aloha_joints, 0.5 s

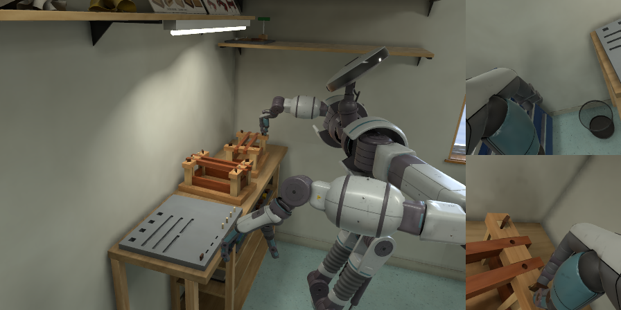R joints 121 123 -105 106 48 -67 59, 296 -901 194, 2 -5 -100, 37 -93 5, 0, tips 21 45 153, 25 71 155, 9 55 79. L joints 105 104 -88 131 72 -58 32, 479 496 266, 0 0 -100, -100 0 0, 119, tips 22 14 152, 30 -130 154, 6 -130 154. Torso joints 529. Base. Camera 563 1358 920, -2 -93 -37, -100 2 2
[1.829, 1.820, -1.541, 2.286, 1.260, -1.014, 0.558, 1.00, 0.022, 0.014, 0.152, 0.030, -0.130, 0.154, 0.006, -0.130, 0.154, 2.106, 2.143, -1.828, 1.842, 0.839, -1.171, 1.028, 0.00, 0.021, 0.045, 0.153, 0.025, 0.071, 0.155, 0.009, 0.055, 0.079, 0.529, 0.000, 0.000, 0.000]

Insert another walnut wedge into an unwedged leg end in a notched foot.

[1.833, 1.822, -1.536, 2.288, 1.264, -1.017, 0.557, 1.00, 0.022, 0.014, 0.152, 0.030, -0.130, 0.154, 0.006, -0.130, 0.154, 2.124, 2.147, -1.828, 1.843, 0.838, -1.180, 1.019, 0.07, 0.022, 0.037, 0.153, 0.024, 0.078, 0.155, 0.009, 0.054, 0.085, 0.527, 0.000, 0.000, 0.000]
